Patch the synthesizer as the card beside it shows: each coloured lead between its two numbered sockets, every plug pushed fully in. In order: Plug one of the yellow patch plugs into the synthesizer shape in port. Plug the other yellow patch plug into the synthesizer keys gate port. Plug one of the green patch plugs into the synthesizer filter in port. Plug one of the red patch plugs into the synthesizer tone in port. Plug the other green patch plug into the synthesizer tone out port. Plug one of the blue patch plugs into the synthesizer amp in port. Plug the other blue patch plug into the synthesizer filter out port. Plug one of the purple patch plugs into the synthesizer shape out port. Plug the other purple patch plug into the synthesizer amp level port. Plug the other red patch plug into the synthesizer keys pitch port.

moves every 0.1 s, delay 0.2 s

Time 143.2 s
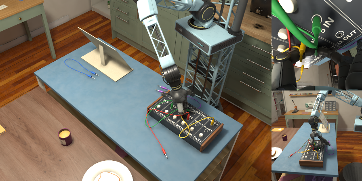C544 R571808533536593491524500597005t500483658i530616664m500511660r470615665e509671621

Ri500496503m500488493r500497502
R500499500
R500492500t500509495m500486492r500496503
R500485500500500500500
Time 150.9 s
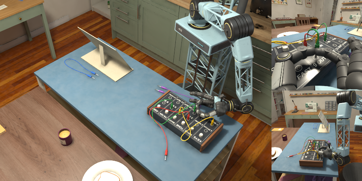C544 R585801528401507493493501600000t500486659i530597676m500503657r470597676e625689563

Rt500507495i500507496m500495497r500507496
R499499501t500505495i500507496m500498498r500507496
R497499501t500498497i500511493m500507501r500511492
Rt500490500i500514490m500516503r500515489
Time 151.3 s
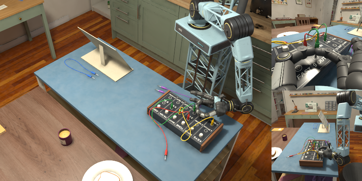C544 R585801528401507492493501600000t500486658i530607670m500504656r470607670e625689563

Rt500489501i500514489m500518504r500514490
Rt500491501i500510492
Rt500496500m500505501r500504496
Rt500499500
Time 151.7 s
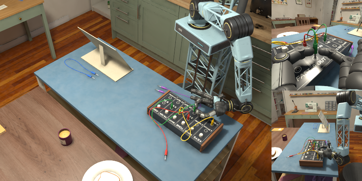C544 R584801528401507493493501600019t500477658i530621660m500520659r470622659e625688563

Rt500501500r500501499
Rm500499500
hold
R499497500500500495500
